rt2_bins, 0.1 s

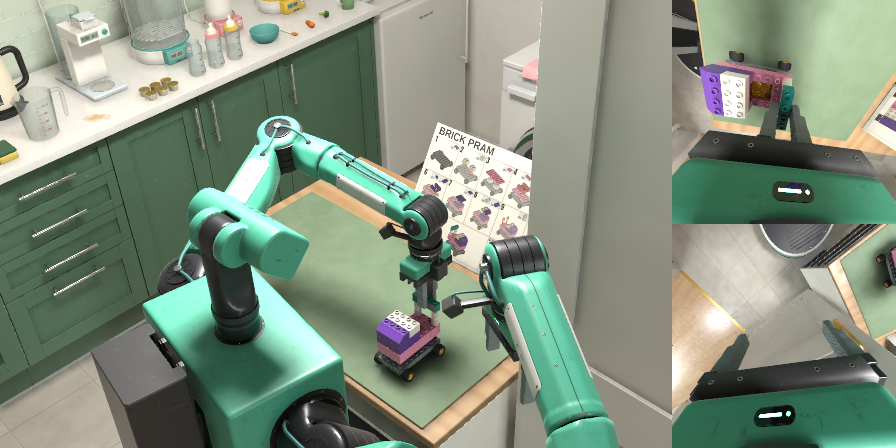R 364 -293 351, 0 0 -100, 30 96 0, 110. L 514 107 142, 0 -1 -100, 98 20 0, 18. Base. Camera -309 -966 1314, 41 70 -58, 83 -55 -8

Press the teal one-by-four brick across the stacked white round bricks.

0 128 128 128 128 128 128 0 128 128 129 128 128 128 187 128 128 128
